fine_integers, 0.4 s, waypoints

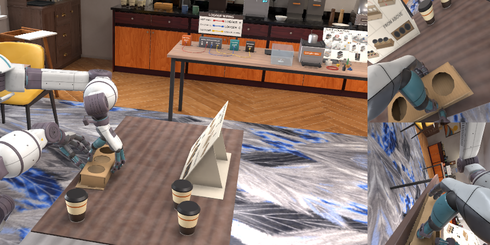R 605 100 46, 57 30 -76, -36 93 10, 108, tips 23 -6 154, 30 122 154, 6 123 155. L 713 54 61, -36 -6 -93, -92 -17 36, 82, tips 21 -7 153, 30 -110 154, 6 -110 155. Base. Camera 1419 -1410 921, -23 90 -38, 96 27 6
60457,10042,4606,-4078,24281,2868,10781,2271,-593,15364,3016,12202,15445,599,12254,15457,71250,5427,6083,21810,-18163,-3460,8242,2130,-703,15322,3006,-10980,15415,552,-10991,15454,0,0,0

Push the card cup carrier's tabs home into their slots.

60929,10111,4633,-4230,24226,2965,10673,1541,-498,15288,3013,12214,15443,598,12276,15441,71065,5346,6007,21753,-18142,-3498,6714,2138,-680,15320,2987,-10447,15510,648,-10518,15455,-2,0,0
